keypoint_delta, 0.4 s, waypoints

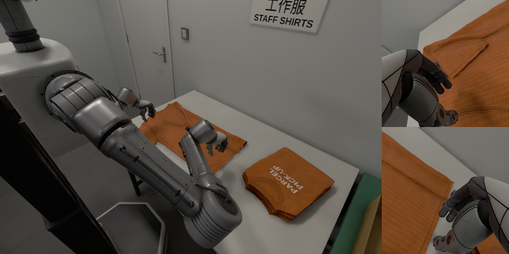R 105 658 629, 1 100 1, 71 -1 70, 33, tips 14 26 134, 25 75 136, 7 75 136, -12 76 131. L -274 679 937, 1 100 1, -56 1 -83, 38, tips 14 -24 134, 25 -78 135, 7 -78 135, -11 -78 131. Base. Camera 792, -1 63 78, 100 2 0

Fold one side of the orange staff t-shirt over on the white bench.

R456584465500500500500500500t500500501i500500500m500500500r500500500 L438564401508499501490499501t500501500i500500500m500500500r500500500 B500500500
